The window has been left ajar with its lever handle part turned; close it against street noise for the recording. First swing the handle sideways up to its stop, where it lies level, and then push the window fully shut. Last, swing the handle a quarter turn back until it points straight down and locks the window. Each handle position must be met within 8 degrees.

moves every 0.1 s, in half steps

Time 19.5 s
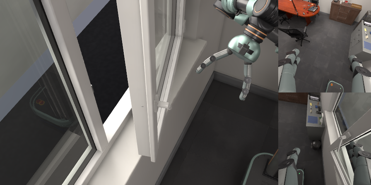C553 R546683396448572455419474552126t500425646i512574647m488574647e568684488 L759657288486571431401496516126t500575645i512426647m488426647e804666378

R500498502 L500498502
R500504502e500504500 L500504502
R500516502e500516500 L502516502e500518500
R502530502e500532500 L502530502e500532500
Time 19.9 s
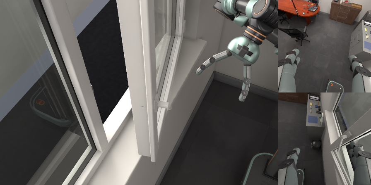C553 R546685396448572455419474552126t500425646i512574647m488574647e568685488 L759660289486571431401496516126t500575645i512426647m488426647e804668378

R502544502e486558490 L500542500e503546495
R500552502e457598461 L500552500e508558488
R500550500e469582471 L500550502e505554493
R498544498e490556488 L498544500e502546498
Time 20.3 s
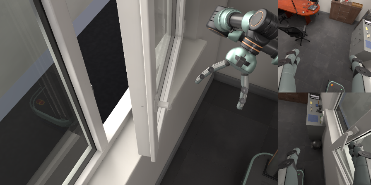C553 R546696395448572455419474552126t500425646i512574647m488574647e562702483 L759671288486571431401496516126t500575645i512426647m488426647e805679376

R499538504e503536504 L500536502e498536502
R503538506e505536505 L503538504e498538502
R503538506e507532507 L505538505e498538502
R503538504e507532507 L503538504e498538502
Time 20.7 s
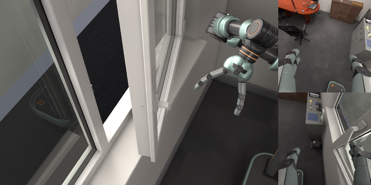C553 R546704396448572455419474552126t500425646i512574647m488574647e563710484 L759678288486571431401496516126t500575645i512426647m488426647e805688376

R500532502e529504526 L500530502e493528509
R500518500e538484532 L500518500e492514512
Re521486517
hold
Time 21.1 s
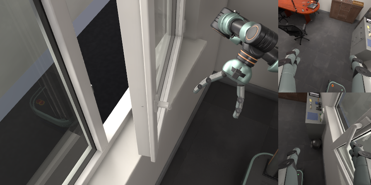C553 R546708396448572455419474553126t500425646i512574647m488574647e569709488 L759683289486571431401496516126t500575645i512426647m488426647e804691378

hold
hold
hold
R490504504503512504500t500508500i500492500m500492500
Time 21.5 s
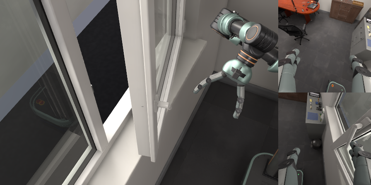C553 R545708396447572455419474553126t500425646i512573647m488573647e568709488 L759683288486571431401496516126t500575645i512426647m488426647e804691378

R479510508505524507500t500512500i500488500m500488500
R475512510506530509500t500511500i500489500m500489500
R475510508506532509500t500509499i500490499m500490499
R473510507506534509500t500507500i500489500m500489500
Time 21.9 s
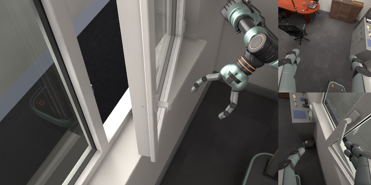C553 R539711398434570473436466569101t500440646i512558647m488558647e576696490 L759683289486571431401496516126t500575645i512426647m488426647e804691378

R471512507506534509500t500506500i500489500m500489500
R471512507506534509500t500506500i500488500m500488500
R471512507506534509500t500507500i500489500m500489500
R467512510508534511500t500507500i500489500m500489500
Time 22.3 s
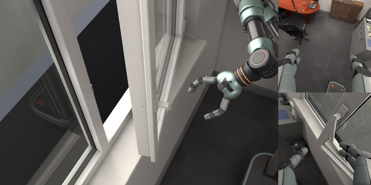C553 R532714400425566495458459581080t500447646i512544647m488544647e584679483 L759683288486571431401496516126t500575645i512426647m488426647e804691378

R465514510508534511500t500508500i500490500m500490500
R463518510506534509500t500509500i500495500m500495500
R461520511506534509500t500509500i500496500m500496500
R458522513506532509500t500509500
